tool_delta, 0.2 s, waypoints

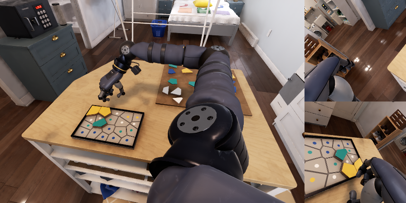R -173 438 463, 0 100 0, -86 0 -51, 20, tips 17 22 107, 17 70 108, 6 43 74, -10 40 66, -21 39 60. L -486 264 196, -1 100 0, 88 0 -48, 96, tips 15 12 123, 21 -106 124, 4 -106 125, -13 -107 122, -28 -104 102. Base. Head -61 44. Camera 496, 0 70 72, 100 0 0

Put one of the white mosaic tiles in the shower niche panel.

R504441499500501518501t500499500i500498500m500500499r500500500l500500500 L500500500 B500500500 E500500
